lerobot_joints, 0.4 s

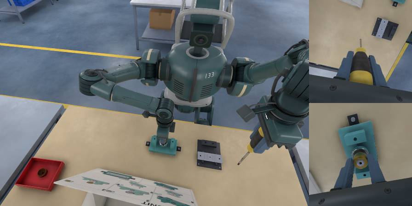R joints 111 36 -105 127 -78 79 -2, 328 -101 80, 0 0 -100, -100 0 0, 28. L joints 145 17 -127 61 -38 105 126, 479 159 380, -1 0 -100, -100 -5 1, 29. Torso joints 333. Base. Camera 758 -59 790, -66 -13 -74, -18 98 -1
{"right_j1.pos": 110.6, "right_j2.pos": 35.7, "right_j3.pos": -104.6, "right_j4.pos": 127.2, "right_j5.pos": -78.2, "right_j6.pos": 78.5, "right_j7.pos": -1.9, "right_grip.pos": 26, "left_j1.pos": 144.9, "left_j2.pos": 16.9, "left_j3.pos": -126.8, "left_j4.pos": 60.6, "left_j5.pos": -38.2, "left_j6.pos": 104.8, "left_j7.pos": 125.7, "left_grip.pos": 26, "t1.pos": 332.6, "forward.pos": 0.0, "left.pos": 0.0, "turn_left.pos": 0.0}

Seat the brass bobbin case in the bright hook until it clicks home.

{"right_j1.pos": 109.6, "right_j2.pos": 35.3, "right_j3.pos": -105.3, "right_j4.pos": 127.2, "right_j5.pos": -79.6, "right_j6.pos": 77.8, "right_j7.pos": -1.3, "right_grip.pos": 0, "left_j1.pos": 144.9, "left_j2.pos": 16.9, "left_j3.pos": -126.8, "left_j4.pos": 60.5, "left_j5.pos": -38.2, "left_j6.pos": 104.8, "left_j7.pos": 125.7, "left_grip.pos": 0, "t1.pos": 332.7, "forward.pos": 0.0, "left.pos": 0.0, "turn_left.pos": 0.0}
